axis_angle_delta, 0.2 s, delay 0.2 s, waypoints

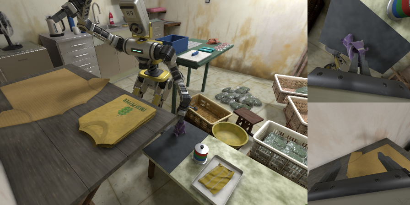R 515 -226 900, 81 -35 -46, -39 -92 1, 110. L 122 410 183, 2 -4 -100, 99 14 1, 7. Base. Camera 1018 773 1003, -68 -47 -56, -56 83 -2

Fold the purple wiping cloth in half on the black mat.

right position: 0.0 0.0 0.0
left position: 6.0 1.2 -5.2; rotation: 0.97 0.21 -0.11 6.6; gripper: 0.6
base: 0.0 0.0 0.0
